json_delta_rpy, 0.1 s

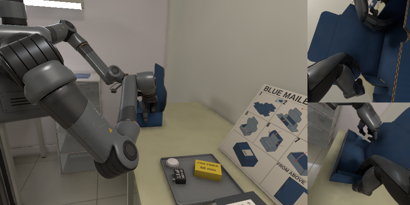R 503 -2 48, -2 -5 -100, 68 73 -5, 26, tips 17 25 124, 25 67 124, 6 68 125, -13 39 65. L 602 188 93, 62 18 -77, -58 76 -29, 10, tips 17 -27 108, 25 -62 109, 6 -44 75, -13 -41 66. Base. Camera 74 -711 407, 52 79 -32, 84 -53 4

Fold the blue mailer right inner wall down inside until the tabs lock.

{"left": {"grip": 0.08, "thumb": {"thumb_x": 0.3, "thumb_y": -1.5, "thumb_z": 0.0}}}
